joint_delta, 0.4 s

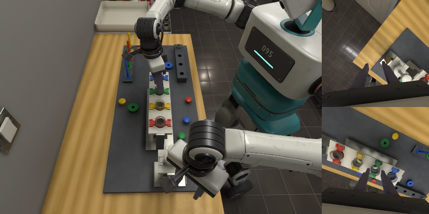R joints 105 27 -95 81 -70 98 -121, 480 -133 174, -15 1 -99, -8 -100 0, 42. L joints 120 36 -119 73 -64 88 59, 548 268 195, 0 0 -100, 47 -88 0, 50. Torso joints 391. Base. Camera 691 401 777, -23 -57 -79, -93 36 2

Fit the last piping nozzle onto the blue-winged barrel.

R513529507531509512511504 L501500500501500500501500
